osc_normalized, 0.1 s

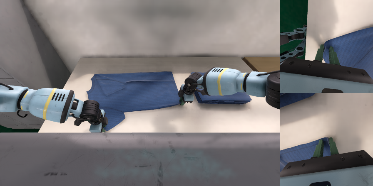R 495 -285 814, 1 0 -100, -100 1 -1, 20. L 314 212 814, 0 0 -100, 100 2 0, 19. Base. Head 0 52. Camera 89 0 1433, 62 0 -79, 0 -100 0

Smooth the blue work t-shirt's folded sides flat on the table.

[0.000, 0.003, 0.000, -0.005, 0.005, 0.000, 0.82, 0.000, -0.001, -0.003, 0.000, 0.000, 0.000, 0.79, 0.000, 0.000, 0.000, 0.000, 0.000]
